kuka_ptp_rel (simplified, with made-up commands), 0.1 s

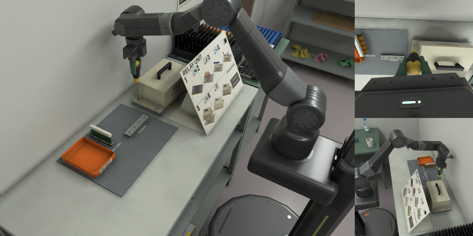R joints -7 57 47 0 76 0, 734 21 199, -1 0 -100, 13 -99 0, 31. Torso joints 527. Base. Camera 74 901 934, 34 -66 -68, -87 -50 5

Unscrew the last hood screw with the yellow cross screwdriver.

PTP_REL {A1 0.04, A2 0.07, A3 -0.16, A4 0.04, A5 0.08, A6 11.22}
GRIP(22.0)
